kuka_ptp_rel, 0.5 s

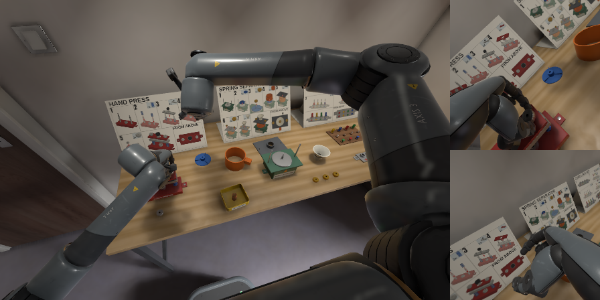R joints 94 53 -81 99 -124 70 -34, 638 -16 316, 47 53 -71, 60 -78 -19, 27, tips 17 17 123, 26 76 125, 6 44 75, -13 40 66. L joints 21 33 -38 114 17 -77 40, 558 100 121, 0 -1 -100, -98 22 0, 11, tips 16 -26 123, 25 -61 125, 6 -45 63, -13 -42 57. Torso joints 702. Base. Head -14 47. Camera 128 -19 657, 66 -17 -73, -25 -97 0

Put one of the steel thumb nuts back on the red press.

R: PTP_REL {A1 0.06, A2 0.04, A3 0.03, A4 0.07, A5 0.05, A6 0.06, A7 0.00}
R: GRIP(26.5)
L: PTP_REL {A1 2.20, A2 6.05, A3 1.17, A4 -0.18, A5 16.83, A6 7.97, A7 -18.87}
L: GRIP(0.0)
